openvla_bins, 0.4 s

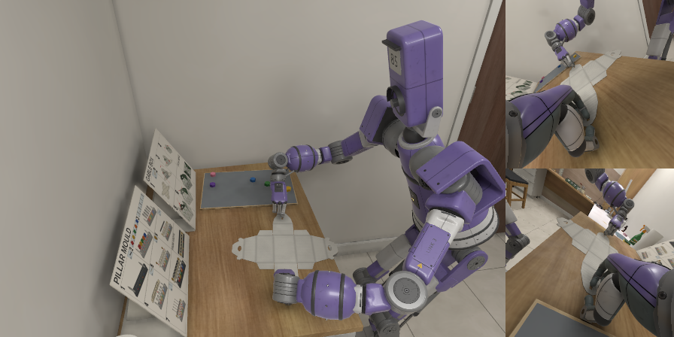R 121 190 1460, 2 89 46, -3 46 -89, 10, tips 17 29 107, 17 65 108, 6 44 74, -10 41 66. L 111 406 1125, 3 79 61, -3 61 -79, 7, tips 17 -31 106, 18 -62 107, 6 -44 74, -10 -40 66. Base. Camera 948, -3 -84 -54

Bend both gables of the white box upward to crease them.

128 129 127 128 128 128 29 129 129 128 128 128 128 128 128 128 128 128 128 128 127 130 128 128 128 29 128 128 128 128 128 128 128 128 128 128 128 128 128 128 128
